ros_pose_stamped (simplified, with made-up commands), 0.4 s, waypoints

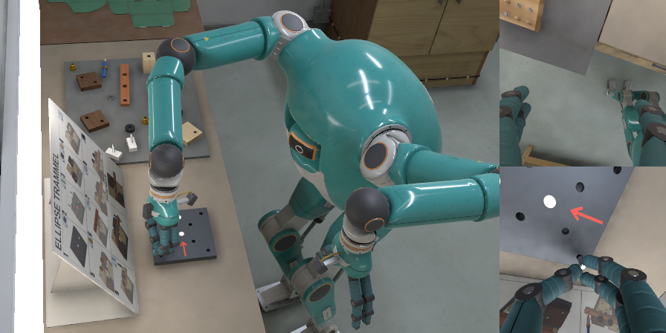R 575 114 46, 15 20 -97, -16 97 17, 0, tips 0 -9 145, 12 9 147, -12 3 145. L 353 463 238, 0 0 -100, 0 -100 0, 126, tips 0 75 145, 12 -74 147, -12 -74 147. Base. Camera 929 986 1339, -37 -57 -73, -89 46 9
right_pose: {position: {x: 0.5753, y: 0.1138, z: 0.0461}, orientation: {x: -0.074, y: 0.989, z: 0.093, w: 0.082}}
right_gripper: {position: 0.0000}
right_thumb: {thumb_x: 0.0000, thumb_y: -0.0090, thumb_z: 0.1447}
right_index: {index_x: 0.0115, index_y: 0.0086, index_z: 0.1470}
right_middle: {middle_x: -0.0115, middle_y: 0.0033, middle_z: 0.1454}
left_pose: {position: {x: 0.3529, y: 0.4629, z: 0.2381}, orientation: {x: -1.000, y: 0.000, z: 0.000, w: 0.000}}
left_gripper: {position: 0.1261}
left_thumb: {thumb_x: 0.0000, thumb_y: 0.0751, thumb_z: 0.1455}
left_index: {index_x: 0.0115, index_y: -0.0741, index_z: 0.1466}
left_middle: {middle_x: -0.0115, middle_y: -0.0741, middle_z: 0.1465}
base: {forward: 0.0000, left: 0.0000, turn_left: 0.000}

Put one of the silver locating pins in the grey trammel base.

right_pose: {position: {x: 0.5763, y: 0.1133, z: 0.0434}, orientation: {x: -0.074, y: 0.989, z: 0.093, w: 0.083}}
right_thumb: {thumb_x: 0.0000, thumb_y: -0.0059, thumb_z: 0.1434}
right_index: {index_x: 0.0115, index_y: 0.0031, index_z: 0.1449}
right_middle: {middle_x: -0.0115, middle_y: 0.0030, middle_z: 0.1454}
left_pose: {position: {x: 0.3528, y: 0.4628, z: 0.2381}, orientation: {x: -1.000, y: 0.000, z: 0.000, w: 0.000}}
base: {forward: -0.0001, left: -0.0001, turn_left: 0.000}
